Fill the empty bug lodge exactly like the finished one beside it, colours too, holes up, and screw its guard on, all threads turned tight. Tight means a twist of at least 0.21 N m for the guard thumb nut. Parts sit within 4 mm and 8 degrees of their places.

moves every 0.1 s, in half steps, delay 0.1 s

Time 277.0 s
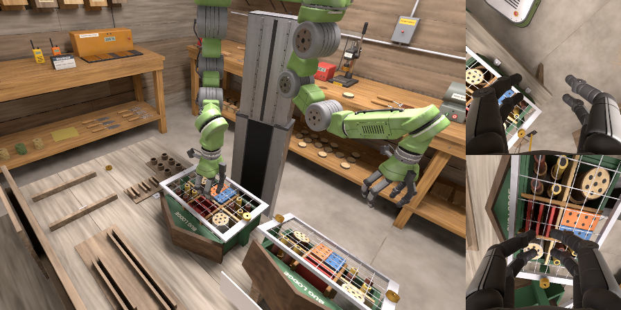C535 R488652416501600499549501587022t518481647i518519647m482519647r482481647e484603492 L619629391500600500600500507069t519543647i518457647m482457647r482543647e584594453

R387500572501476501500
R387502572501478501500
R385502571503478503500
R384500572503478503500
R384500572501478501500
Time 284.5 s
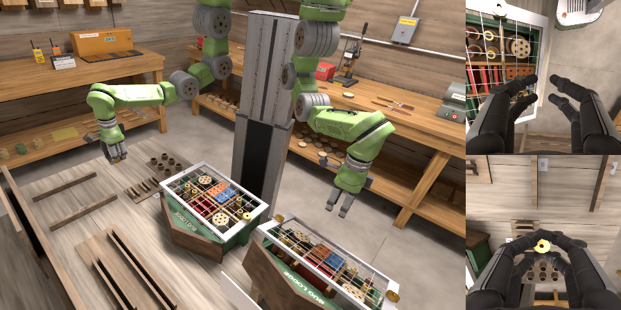C535 R399655453499600500422499562000t520496645i518502644m482501644r482495645e457595504 L582632382500600500558500581018t519517646i518483647m482483647r482517647e573589456

R593498438499470499500e533492489 L446502495500462500500e493510493
R600498451499470499500 L446502498499462501500
R607500472499472499500 L445502502499462501500
R612498492499472499500 L445500505499462501500
R610500516499470499500 L445502508500462500500e487502501
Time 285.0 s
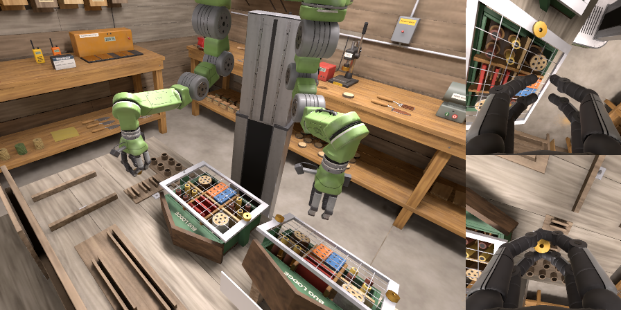C535 R425654440499600500408499539000t520496645i518502644m482501644r482495645e467595503 L567633381501600500526500596019t519517647i518483647m482483647r482517647e569590456

R606500535500470500500 L444502511500462503500e487510501
R600500552501472499500e528504536 L444502513500460503500e489508502
R594498563500472497500e542506578 L446502515500460500500e488506505
R587500567499474499500e539508586 L444504516500462500500
R575500567499476499500 L445502521499462501500
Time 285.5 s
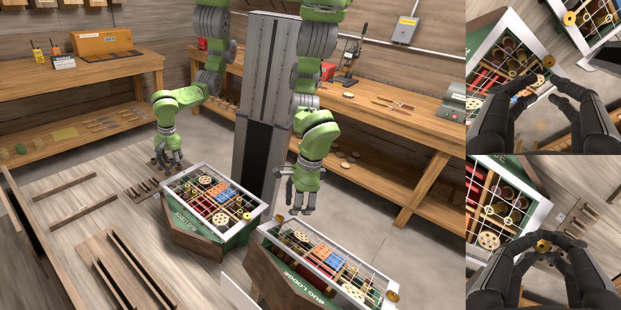C535 R452654451499600500401499513000t520496645i518502644m482501644r482495645e480597520 L552634384501600500490500600019t519517647i518483647m482483647r482517647e566591457

R553500552501482499500 L448502523499462501500e490502510
R534500534501488499500e509504533 L448502523500462500500e491504508
R516500515e504510513 L448502523501462501500e490506507
L450502525501462501500e493502510
L450502525500462500500e493500510
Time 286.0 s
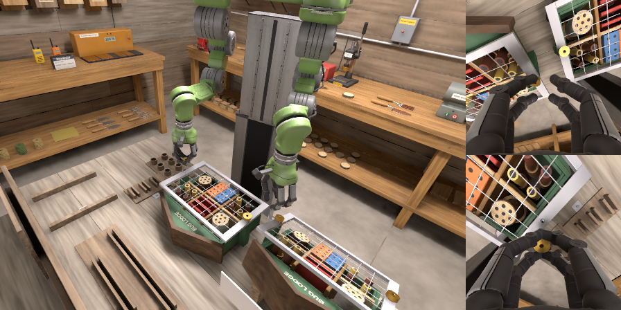C535 R463654460499600500400499502000t520496645i518502644m482501644r482495645e485598534 L538634390500600500457500590019t519517647i518483647m482483647r482517647e563591459

R499500501e500496497 L449504528500460500500e491504508
L451508526500460503500e493504507
L454514524500462503500e493502507
L460526518500462500500e493504504
Re500498500 L468540513500462500500e494514503
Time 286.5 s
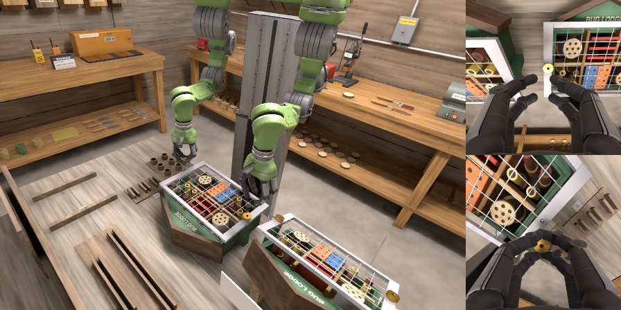C535 R463654460499600500400499502000t520496645i518502644m482501644r482495645e485598533 L525637396500600500428500569019t519517647i518483647m482483647r482517647e561592462

L480548505500462500500e497514503
Re500496500 L492552500499462501500e500514503
L500552497499464501500
L504546496499468501500
L504532496499476501500
